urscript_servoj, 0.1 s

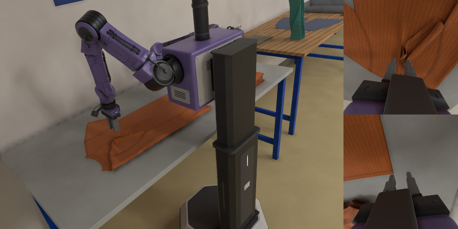R joints 85 36 83 85 -66 -94 -12, 565 -161 888, 4 0 -100, 100 1 4, 32. L joints 150 27 -10 131 -56 -21 -48, 377 334 876, 8 0 -100, -100 -1 -8, 27. Torso joints 765. Base. Camera -687 837 1557, 67 -55 -50, -69 -71 -13
servoj([1.4905, 0.6279, 1.4483, 1.4826, -1.1600, -1.6378, -0.2165]) # right
rq_move(167) # right
servoj([2.6176, 0.4722, -0.1663, 2.2780, -0.9718, -0.3707, -0.8435]) # left
rq_move(183) # left
set_torso([0.765])
set_base([0.000, 0.000, 0.0000])

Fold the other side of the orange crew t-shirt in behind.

servoj([1.4918, 0.6557, 1.4254, 1.5459, -1.1446, -1.6375, -0.1848]) # right
servoj([2.5539, 0.5199, -0.1167, 2.2161, -0.9088, -0.4692, -0.8719]) # left
rq_move(191) # left
